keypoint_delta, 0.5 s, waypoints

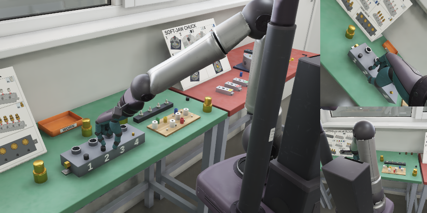R -146 574 887, -1 100 0, -91 0 42, 14, tips 15 26 124, 15 67 125, 6 43 74, -10 40 66, -21 39 59. Base. Camera 644, 1 44 90, 100 -2 0

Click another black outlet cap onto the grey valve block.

R501508500507501498499501501t500500500i500500500m500500500r500500500l500500500 B500500500
